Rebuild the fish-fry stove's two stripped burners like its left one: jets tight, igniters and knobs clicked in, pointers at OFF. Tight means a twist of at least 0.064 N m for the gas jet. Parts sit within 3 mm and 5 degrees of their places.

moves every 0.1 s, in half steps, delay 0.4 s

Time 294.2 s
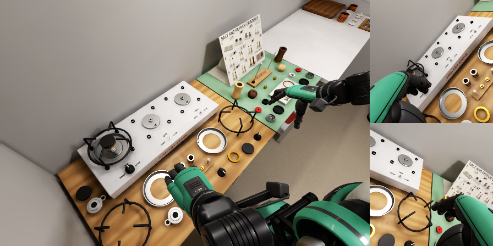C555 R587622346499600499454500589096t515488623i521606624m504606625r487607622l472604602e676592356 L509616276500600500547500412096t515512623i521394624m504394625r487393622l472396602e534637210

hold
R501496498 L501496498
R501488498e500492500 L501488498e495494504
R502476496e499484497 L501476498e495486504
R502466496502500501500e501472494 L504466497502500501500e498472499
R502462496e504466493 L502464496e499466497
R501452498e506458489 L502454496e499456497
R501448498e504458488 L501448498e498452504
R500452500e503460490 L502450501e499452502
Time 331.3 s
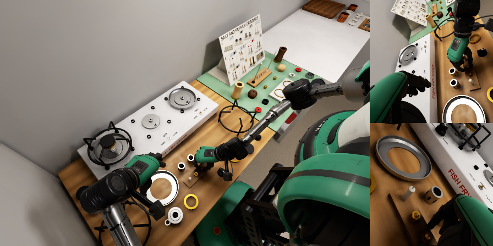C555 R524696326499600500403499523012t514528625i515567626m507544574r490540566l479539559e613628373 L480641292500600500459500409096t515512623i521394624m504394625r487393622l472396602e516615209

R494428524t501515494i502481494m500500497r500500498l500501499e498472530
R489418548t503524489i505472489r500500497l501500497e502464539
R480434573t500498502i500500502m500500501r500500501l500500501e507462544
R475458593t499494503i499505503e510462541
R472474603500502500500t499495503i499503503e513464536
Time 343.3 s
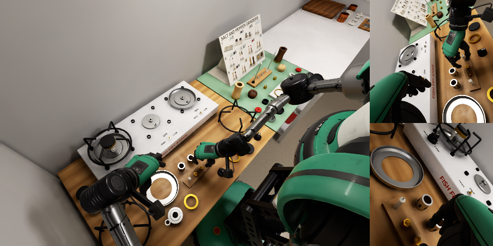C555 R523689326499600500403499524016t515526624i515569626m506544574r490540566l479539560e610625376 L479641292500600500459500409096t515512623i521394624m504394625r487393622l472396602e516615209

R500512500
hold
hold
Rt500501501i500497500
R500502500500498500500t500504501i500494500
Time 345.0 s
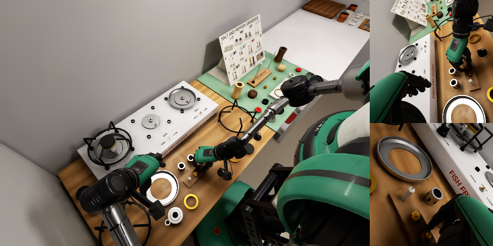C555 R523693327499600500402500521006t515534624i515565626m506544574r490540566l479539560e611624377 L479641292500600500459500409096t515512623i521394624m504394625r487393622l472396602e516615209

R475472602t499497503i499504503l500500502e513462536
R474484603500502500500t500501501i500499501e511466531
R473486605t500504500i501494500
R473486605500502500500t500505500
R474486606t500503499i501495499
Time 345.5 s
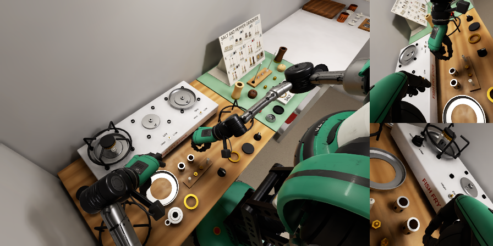C555 R518677345499600500402499522000t515539624i516557625m506544574r490540566l479539559e613614387 L479641292500600500459500409096t515512623i521394624m504394625r487393622l472396602e516615209

R474486603500502500500t501515495i502485494m500500498r500500498l500500499
R473486605t502518493i503482492m500500497r500500497l501500497
R473486605500502500500t501509497i502492497e486470511
R475488604t501504499i501496499m500500497r500500497
R475488604502502501500i500497499m500500497r500500497l500500498
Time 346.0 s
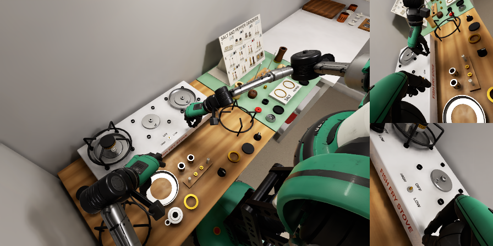C555 R511673374499600500403499523000t515541625i517553626m506544574r490540566l479539560e614606393 L479641292500600500459500409096t515512623i521394624m504394625r487393622l472396602e516615209

R474490603m500500497l500500498
R474494599500502500500t500504498r499501498l500501498
R480510582l500501499
R487522556
R492518528i501496499
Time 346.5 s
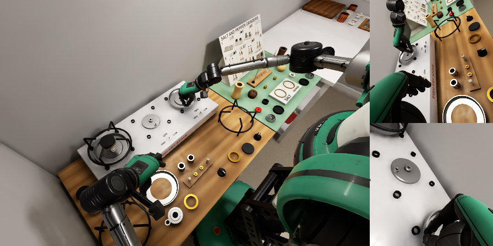C555 R505671399500600500403500525000t515542624i517553626m506544570r491540562l479539556e611601394 L479641293500600500459500409096t515512623i521394624m504394625r487393622l472396602e516615209

hold
hold
hold
R508502471t501503499i501497499
R515502440t501498500i500501500m500500501r500500501l500500501
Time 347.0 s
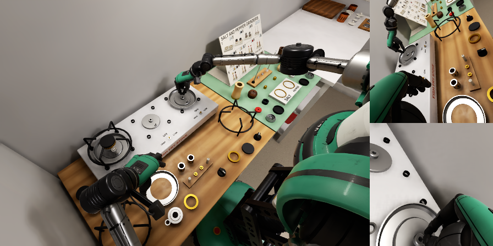C555 R501674418501600499403501526000t514542624i517553626m506544568r490541560l479540555e601601389 L479641293500600500459500409096t515512623i521394624m504394625r487393622l472396602e516615209

R523502417500498500500t500489500i499510500m500500504r500499503l500500502e542500519
R527502399500496500500t500483500i498516500m500500506r500498504e539502516
R529504391500496500500l500500502e533508510
R527504390500496500500t500491500m500500502r500500502l500500502
R526502392498496499500t500497500m500500501
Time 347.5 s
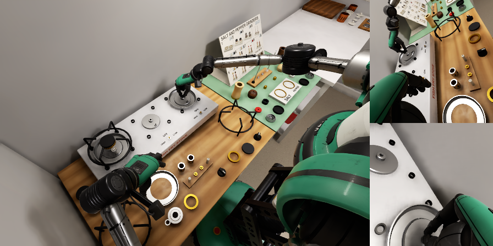C555 R502674412500600500403500526000t515541624i517553626m506544568r490541561l479540555e605602391 L479641293500600500459500409096t515512623i521394624m504394625r487393622l472396602e516615209

R526504392498496499500r500501501
R526504392498496499500r500501501l500500501
R526502392t500501500
R528502393501496498500e494520486
R528504393501496498500l501499501e489520483
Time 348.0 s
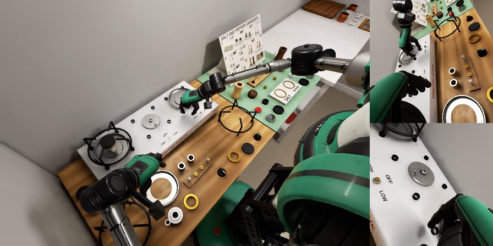C555 R510674380499600500402499522017t515525624i515569626m506544574r490540565l478540558e614606393 L479641292500600500459500409096t515512623i521394624m504394625r487393622l472396602e516615209

R526504392500496500500e487526477
R526506392500496500500e482530473
R526516394498496499500
R525532403498496499500
R517544432
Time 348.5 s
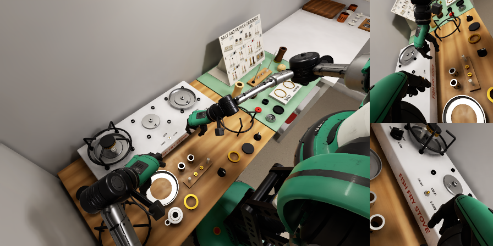C555 R517674351499600500402499519016t515525624i515569626m506544574r490540566l478540559e613612388 L479641292500600500459500409096t515512623i521394624m504394625r487393622l472396602e516615209

R509550464500498500500
R505532487
R502510496
hold
R500500500
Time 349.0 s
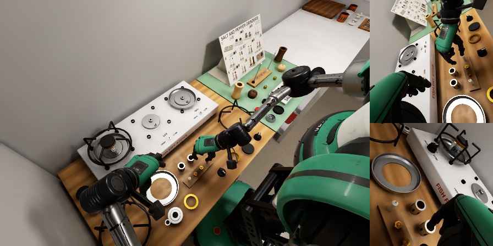C555 R522682327499600500401499516016t515526624i515569626m506544574r490540566l479539560e610621380 L479641292500600500459500409096t515512623i521394624m504394625r487393622l472396602e516615209

R500502500
R499516502500502500500
R501532503500506500500e498506490
R501540503
R499538502
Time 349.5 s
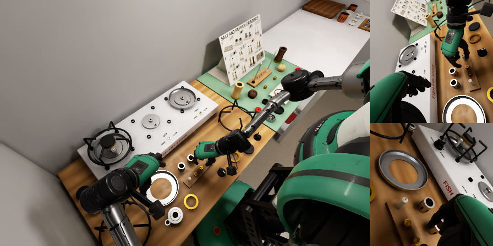C555 R523685326499600500401499516016t515526624i515569626m506544574r490540566l479539560e610622379 L479641292500600500459500409096t515512623i521394624m504394625r487393622l472396602e516615209

R500532500
R500524500
R500512500
hold
hold
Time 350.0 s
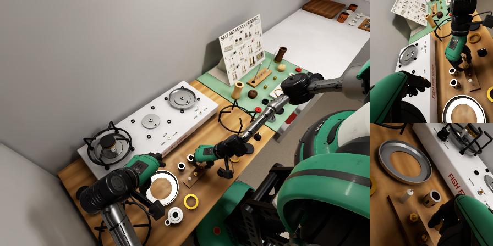C555 R523694327500600500402500518016t515526624i515569626m506544574r490540566l479539560e610624377 L479641292500600500459500409096t515512623i521394624m504394625r487393622l472396602e516615209

R502502501500502500500t501504501i500494500
hold
R502502501502502501500t500504500i500494500
Rt500506499i500499499
R500504500t500507499i500499499
hold
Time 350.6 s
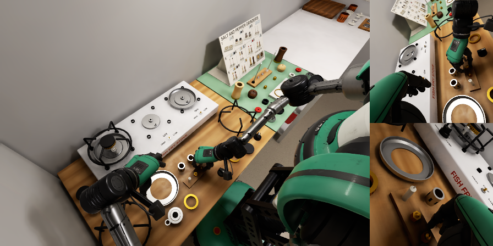C555 R523696326500600499402500519014t515526625i515568627m506544574r490540566l479539560e610625375 L479641292500600500459500409096t515512623i521394624m504394625r487393622l472396602e516615209

hold
Rt500505500
Rt500496500i500499499
R500500500t500495499
Rt500494499
R500498500
Rt501499500
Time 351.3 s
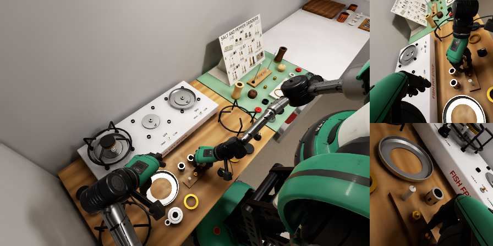C555 R523696327499600500402499520010t515531625i515567626m506544575r490540566l479539560e610625375 L480641292500600500459500409096t515512623i521394624m504394625r487393622l472396602e516615209

hold
Rt500501500
Rt500502500i500499500
R500498500t500504500i500497500
hold
R500498500t500503500i500497500
R500498500t499503500i500496500
Rt499503500
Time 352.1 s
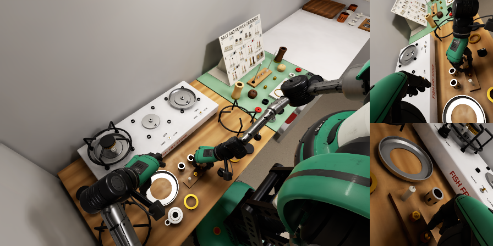C555 R523696327499600500402499520013t515527624i515565625m506544575r490540566l479539560e610625375 L479641292500600500459500409096t515512623i521394624m504394625r487393622l472396602e516615209

Rt500503500i500496500
Rt500503500i500496500
Rt500498500i500496500
Rt501505499i501495499
Rt502517495i503485494m500500497r500500498l500500498
